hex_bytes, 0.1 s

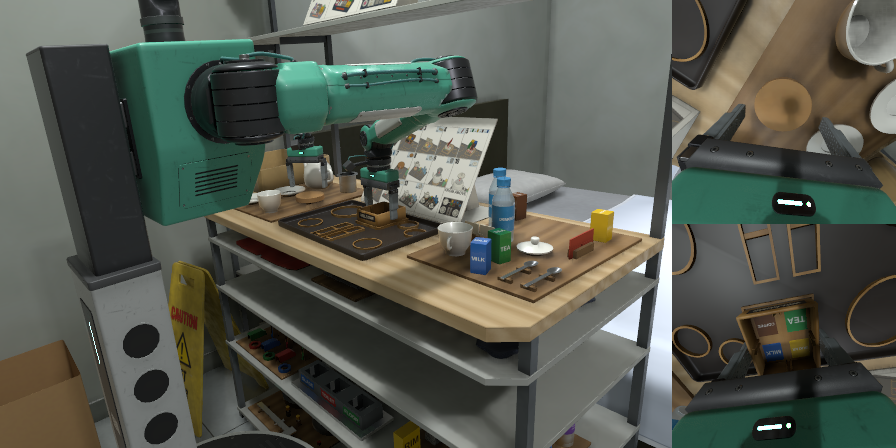R 94 392 1304, 0 100 0, -58 0 81, 91. L -121 357 1578, 1 100 0, -91 0 41, 110. Base. Camera 427, -3 30 95, 100 8 0

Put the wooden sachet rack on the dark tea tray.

7FF80081780080080042A800800800800800800000800800800
